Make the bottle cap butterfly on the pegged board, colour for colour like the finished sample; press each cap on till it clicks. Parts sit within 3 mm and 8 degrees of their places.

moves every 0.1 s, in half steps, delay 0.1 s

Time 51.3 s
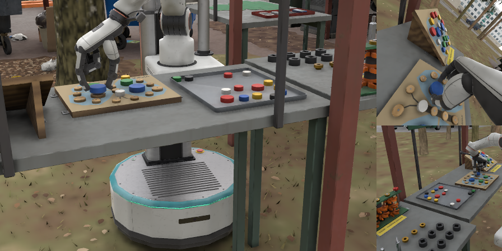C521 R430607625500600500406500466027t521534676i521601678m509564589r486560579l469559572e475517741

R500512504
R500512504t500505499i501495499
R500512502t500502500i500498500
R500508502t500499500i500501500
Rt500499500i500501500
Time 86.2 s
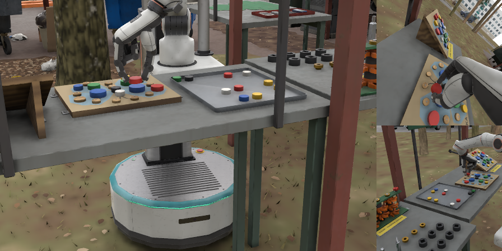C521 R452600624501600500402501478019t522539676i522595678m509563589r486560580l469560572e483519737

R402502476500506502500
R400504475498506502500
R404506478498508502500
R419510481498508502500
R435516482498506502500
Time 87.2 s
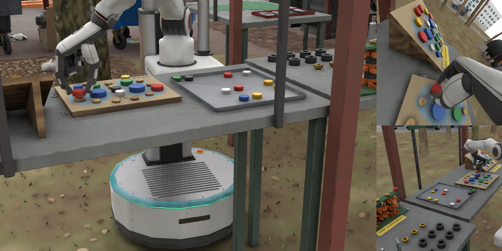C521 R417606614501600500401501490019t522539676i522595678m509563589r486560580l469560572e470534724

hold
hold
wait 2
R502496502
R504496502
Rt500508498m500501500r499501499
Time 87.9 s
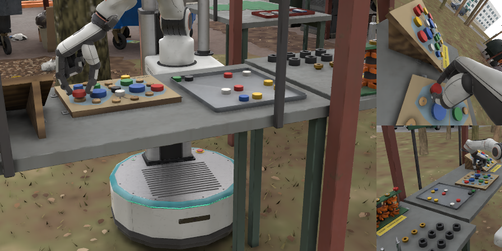C521 R417606615500600500401500490019t522539676i522595678m509563589r486560580l469560572e470534724

hold
R502498504
hold
hold
R500502502
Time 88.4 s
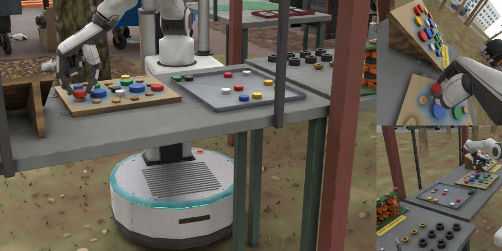C521 R418607615500600500400500490020t521539676i522595678m509564589r485560579l469560572e470534725

R498508502
R498512502
R500512502t500506499i500494499r500501500
R502510502t500502500i500498500r500501500
R502506502t500499500i500501500r500500499
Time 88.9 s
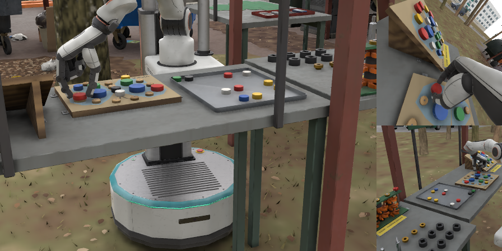C521 R417610615500600500400500490020t521538676i521596678m509564589r485561579l469560572e470534724

Rt500499500r500499500
Rt500498500i500501500
R502488502500498500500t500497500i500502500
R506476503500494500500t500496500i500504500
R526468504500486500500m500500501l500500501
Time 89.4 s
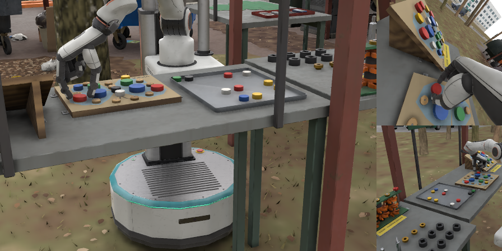C521 R418608615500600500401500488026t521535676i521599678m509564589r486560580l469560572e470533725

R550466506500478500500t500501500i500499500m499498517r500497514l501496512
R578472507500474500500t501505499i501493499m500497515r500497513l501496511
R598480508500474500500t500502500i500497500m500499512r500499510l501498509
R610488509500474500500t500502500i500498500m500500503l501500502
R610492509498474500500t500504500i500496499m500501498r500501498l501500498
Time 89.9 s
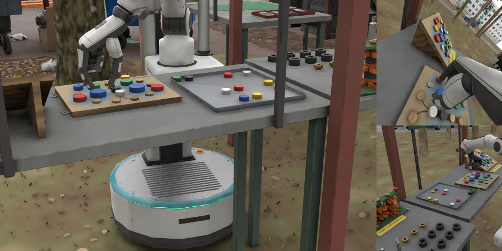C521 R440602616500600500406500465021t521537676i522597678m509561605r486557593l470556584e479522734

R608496507498474500500t500499500i500499499m500501500r500500501l501500500
R608498507500472498500t500499500i499501500m500500501l500500501
R608498509502472498500i499502501
R608496509500474498500
R606498507500474498500
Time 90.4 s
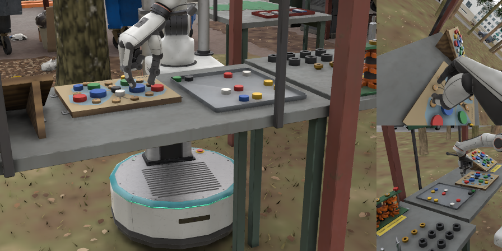C521 R469602618499600500418499442021t521537676i521597678m509562605r486557594l470556585e488515742

R608498507500474498500
R606498509500474498500
R606498509500474498500
R604498507500474498500
R606498507500472498500
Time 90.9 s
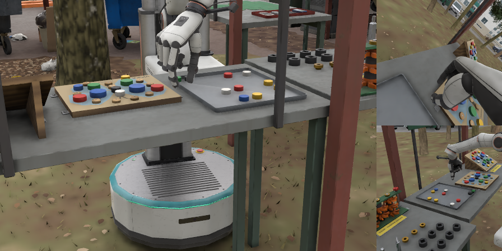C521 R499602620499600500436499424021t521537676i521597678m509562605r486557594l470556585e495513746

R606498509500472498500
R606500507500474498500
R606502507500474498500
R604504507498474498500
R590510508498474496500
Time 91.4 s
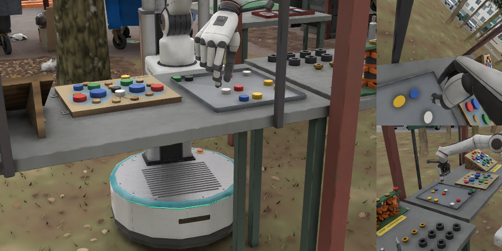C521 R529603621499600500457499410021t521537676i521597678m509562605r486557594l470556585e503514747

R568514506500474496500
R538518503500480498500
R516518501500486498500
R504514500
R498506500498496498500
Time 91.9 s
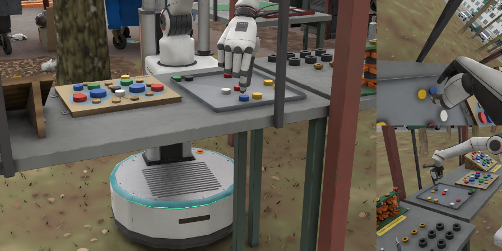C521 R540607622499600500472500404021t521537676i521597678m509562605r486557594l470556585e505515747

hold
hold
hold
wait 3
R496498502
hold
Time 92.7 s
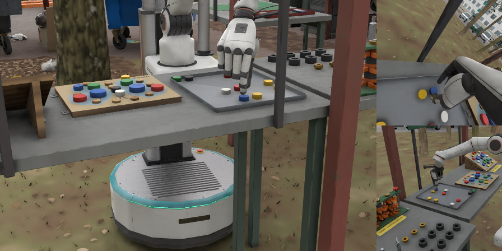C521 R539608622500600500473500404021t521537676i521597678m509562605r486557594l470556585e504515747

hold
R498498500
hold
R498500502
R500510504
R501520506
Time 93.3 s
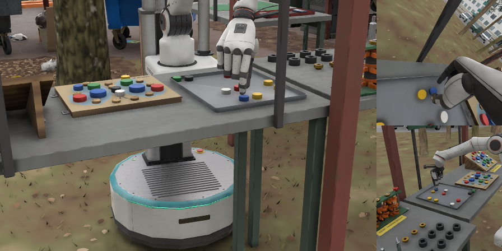C521 R539608622500600500473500404021t521537676i521597678m509562605r486557594l470556585e504515747

R501524506
R500522504t500502501i500496500
R500514502t500504501i500494500
R498508500t500505500i500494500
R498502500t500506500i500494500
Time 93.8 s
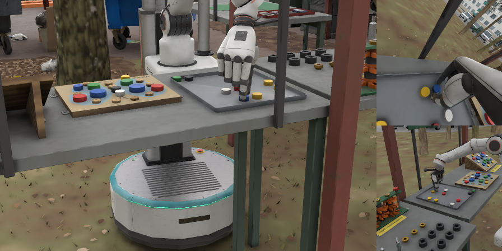C521 R540614623500600500473500404016t521540677i522592678m509562605r486557594l470556585e505516746

R498500502t500505500i501494500
Rt500501499i500497499
Rt500504498i501494498m500500498r500500498l501500498
Rt501508497i501492497m500499495r500500496l501500496
R498496502r500500496
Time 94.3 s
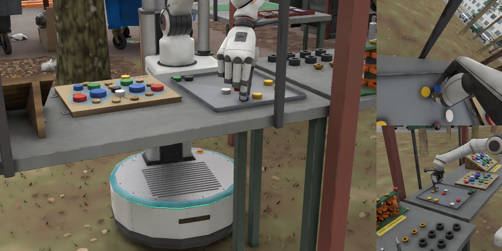C521 R540614623500600500473500404012t521541677i522588678m509562604r486557593l470556584e505516746

R498482502m500500495r500500496l501501496
R496466504500498500500m500500495r500500496l501501496
R483448509r500501496
R464440517m500500496r500501496l500501497
R439450531500498498500m500500496r500501496l500501497
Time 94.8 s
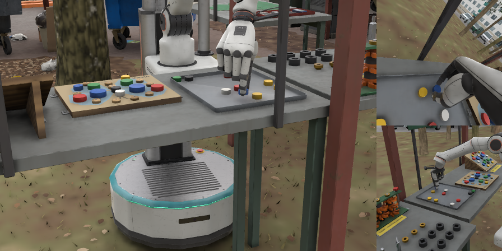C521 R537606624500600499474499403011t522542676i522588678m509561596r486557586l470557577e502512751

R418468541m500500496r500501496l500501497
R408482546502498500500m500501496r500501497l500501497
R406490548
R406498548502498500500m500502498r499502498l500501498
R408500546500496500500
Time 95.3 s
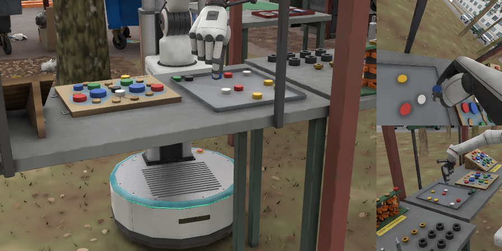C521 R514600635500600500476500403012t522542676i522589678m510562590r486559581l469559573e491503766

R406498546
R406498548m499501499r500502499
R406498548502498502500
R408498548
R408498546502498500500
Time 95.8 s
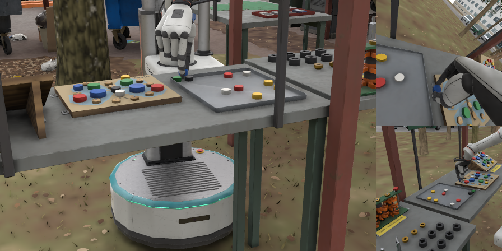C521 R489600648500600499479499402013t522542676i522589678m509564589r486561579l469559572e484500780

R408500548502498500500
R408502546
R410506546502498502500
R422512540
R441518531500498502500
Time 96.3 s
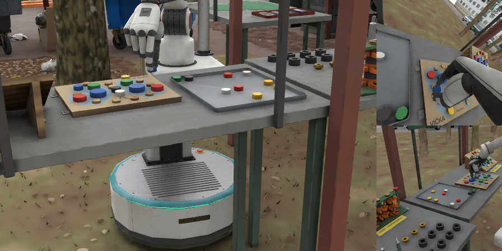C521 R464601660501600500481500402013t522542676i522589678m509564589r486561579l469559572e483499789

R464522517
R483524509502498502500
R496516504
R500508502500498500500
R502500500500498500500
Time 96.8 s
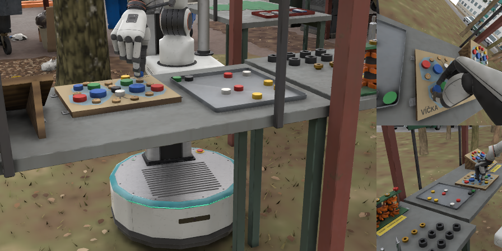C521 R457606664500600500482500402013t522542676i522589678m509564589r486561579l469559572e482499788

R500500500
hold
hold
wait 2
R502498502
hold
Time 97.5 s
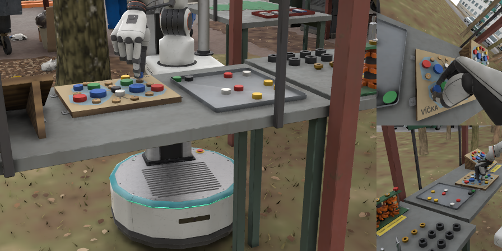C521 R457607664500600500483500401013t522542676i522589678m509564589r486561579l469559572e482499788

R502500500
hold
hold
hold
R500504500
R502510498
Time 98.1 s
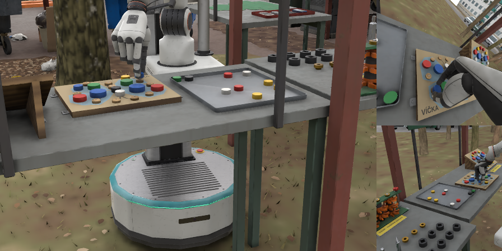C521 R457607664500600500483500401013t522542676i522589678m509564589r486561579l469559572e482499787

R502514498
R500514500t501506499i500494499
R500512502t500502500i500498500
R500508502t500499500i500501500
R500504500t500499500
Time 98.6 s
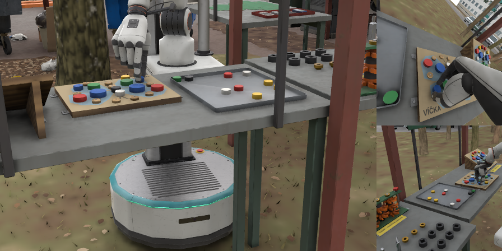C521 R457611663500600500483500402014t522541676i522590678m509564589r486561579l469559572e481499786

R500498500t500498500i500502500
R500488500t500498500i500503500
R504478500t500497500i500503500
R521468494t500498500i500503500m500500503r500499502l500499502
R543464486i499503500m500498510r500499506l501497507
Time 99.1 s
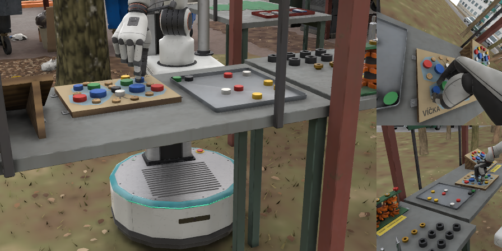C521 R459607663500600500483500402020t521538676i522593678m509564589r486561580l469559572e482499787

R570470474t500499500m500499507r500498505l500498505
R593480464m500499509r500497508l501498508
R602492461m500499508r500499505
R604496461r499501505l501499505
R602498463r500500503
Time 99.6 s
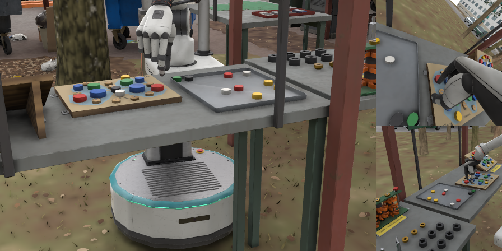C521 R483602653499600501483500402020t521537676i521596678m509561603r486559590l470555583e484499783

R604498461m500501502l500500502
R602500463r500499502
R602500462r500499502
R604498463l501500500
R602498463
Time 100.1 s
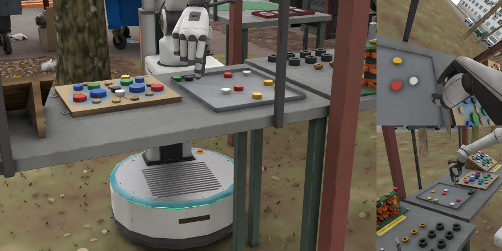C521 R512602642499600501483501402021t521537676i521596678m509562605r486557594l469555585e490502770

R600498462
R602500463
R600502462
R598504462
R583510469
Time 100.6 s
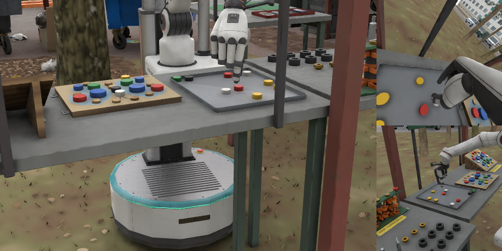C521 R540603631499600501483501402021t521537676i521596678m509562605r486557594l470555585e501509755

R562514477
R537516487
R514518495
R502512500
R498506500
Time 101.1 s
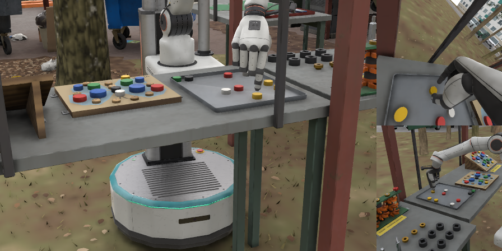C521 R550608628500600500483500401021t521537676i521596678m509562605r486557594l470555585e506514750

hold
hold
hold
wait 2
R496498504
hold
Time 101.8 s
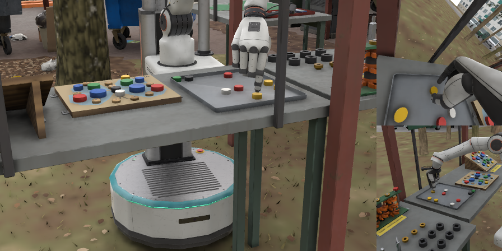C521 R550608628500600500483500401021t521537676i521596678m509562605r486557594l470555585e506514750

hold
hold
R498510500
R496520500
R496526502
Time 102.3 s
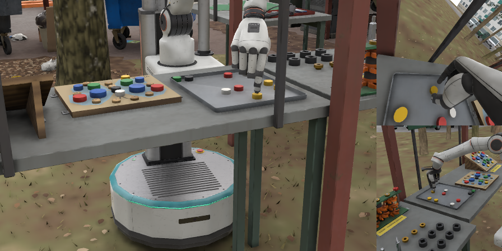C521 R550610627500600500483500401021t521537676i521596678m509562605r486557594l470555585e506514749

R498522502t500502500i500496500
R498516502t500504500i500494500
R498506500t500504500i500494500
R498500500t500504500i500494500
Rt500504500i501494500
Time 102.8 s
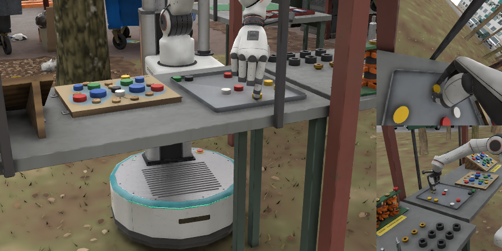C521 R550614627500600500483500401013t521541677i522590679m509562605r486557594l470555585e507515748

Rt500501500i500497499
Rt501504499i501494498m500500498r500500498l500500498
Rt501507498i501492497m500499495r500500496l501500496
R500496502i501493498r500500496
R498484502500502500500t500509498i501493498m500500495r500500496l501501496
R494466503500506500500m500500495r500500496l501501496
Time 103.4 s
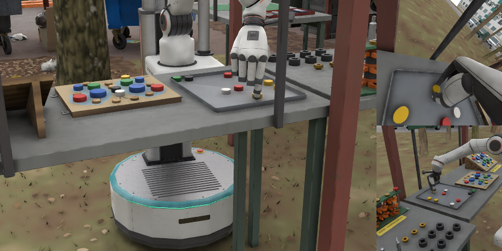C521 R550614627500600500483500402012t522541676i522588678m509562601r486557590l470556581e507515749

R477450506500510500500r500500496
R457446510500512500500t501508498m500500496r500501496l500501497
R430456516500514500500m500500496r499501496l500501497
R410468520500516500500
R400480522500514500500m500500496r499501497l500501497
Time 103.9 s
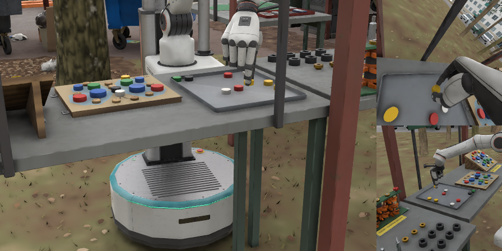C521 R538602630500600500472500404012t521542676i522588678m509562594r486558583l470557575e501509756

R398488521502514502500
R398494521502514502500m500501497r500502498l500501498
R398496521500516502500
R396498523500516500500m500502499r500502499l500501499
R398498523502514500500
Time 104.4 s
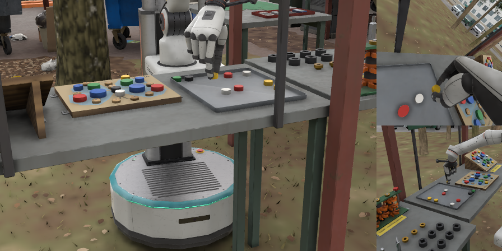C521 R511600636501600499459500409012t521542676i522588678m510563589r486559580l469559572e492504764

R398498523502514502500
R398498523500516502500
R402498522500516502500
R398500521502516502500
R400500522502514502500
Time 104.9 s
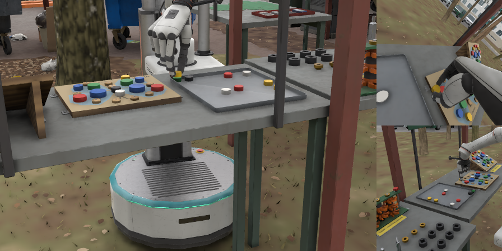C521 R483600641501600500446500416013t521542676i522588678m510564589r486560580l469560572e486502770

R402500524500514502500
R402496522500514502500
R398498521500516502500
R400500522500516502500
R402498524500514502500
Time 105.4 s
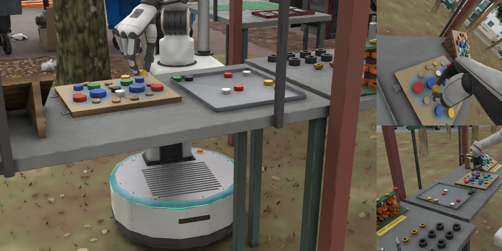C521 R455600647501600500435501424013t521542676i522588678m510564589r486560580l469560572e481501773

R400498524500514502500
R398502521502514502500
R400504522502516504500
R406506522500516504500
R418512519500514502500
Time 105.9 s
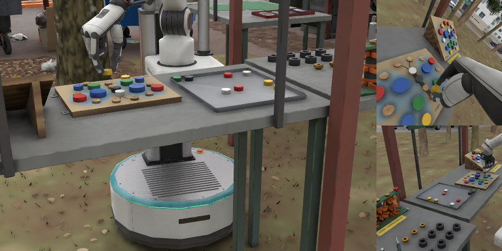C521 R427601653501600500425501434013t521542676i522588678m510564589r486560580l469560572e476502772

R435516514500514502500
R459520507500514502500
R482520502500512502500
R496514502500508502500
R502508502
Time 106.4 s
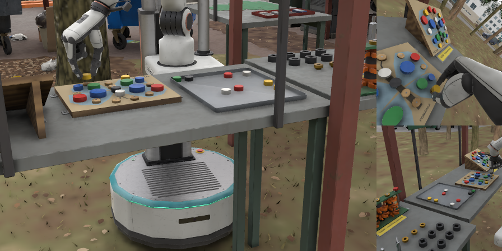C521 R414606656501600500418501443013t521542676i522588678m510564589r486560580l469560572e474503768

hold
R500498502500500502500
hold
R502498500
hold
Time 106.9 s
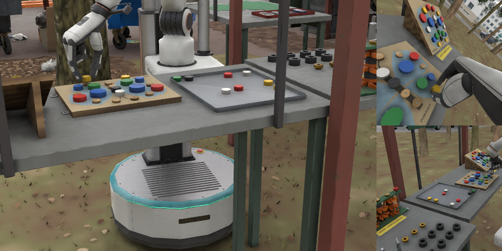C521 R414607656500600500417500444013t521542676i522588678m510564589r486560580l469560572e474503768

R500502500
R496508502
R498512502
R500512502t501506499i500494499r500501499
R500510500t500502500i500498500r500501500
